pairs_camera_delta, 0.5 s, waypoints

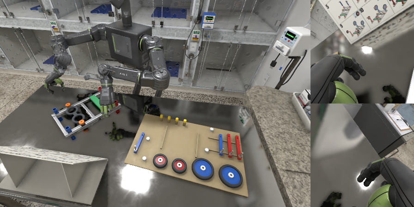R -623 -82 1008, -2 74 67, -94 21 -26, 46, tips 15 16 124, 24 77 125, 6 78 125, -10 41 66, -22 39 60. L -268 40 889, 1 73 69, -5 -69 73, 62, tips 15 -8 124, 24 -85 125, 6 -85 125, -10 -40 66, -21 -39 59. Base. Camera 725, 1 -73 -69

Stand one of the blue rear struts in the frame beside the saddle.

R: position x=+0 y=+1 z=-1 rotation rx=+0.0 ry=+0.0 rz=+0.0 grip=+1 thumb thumb_x=+0 thumb_y=+0 thumb_z=+0 index index_x=+0 index_y=+0 index_z=+0 middle middle_x=+0 middle_y=+0 middle_z=+0 ring ring_x=+0 ring_y=+0 ring_z=+0 little little_x=+0 little_y=+0 little_z=+0 | L: position x=+0 y=+0 z=+0 rotation rx=-0.1 ry=+0.0 rz=+0.0 grip=+1 thumb thumb_x=+0 thumb_y=+1 thumb_z=+0 index index_x=+0 index_y=+0 index_z=+0 middle middle_x=+0 middle_y=-1 middle_z=+0 ring ring_x=+0 ring_y=+0 ring_z=+0 little little_x=+0 little_y=+0 little_z=+0 | base forward=+6 left=+64 turn_left=+4.1
